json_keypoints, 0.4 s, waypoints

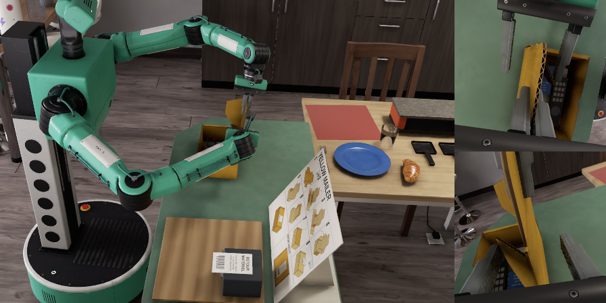R 667 -74 189, -7 94 -34, 99 4 -11, 70. L 675 -42 252, -11 -26 -96, -99 -3 12, 2. Base. Camera 731 -1631 1208, -6 81 -58, 99 10 4
{"right": {"points": [675.2, -186.2, 230.2, 621.9, -75.5, 193.9, 711.1, -72.1, 184.5]}, "left": {"points": [687.8, -10.4, 367.5, 663.6, -42.0, 253.7, 685.8, -41.3, 251.0]}, "base": [0.0, 0.0, 0.000]}

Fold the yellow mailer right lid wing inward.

{"right": {"points": [675.6, -172.3, 230.1, 622.9, -61.3, 193.8, 712.2, -58.3, 184.5]}, "left": {"points": [688.0, -10.0, 357.6, 664.5, -41.6, 243.8, 684.3, -41.0, 241.3]}, "base": [0.0, 0.1, 0.000]}
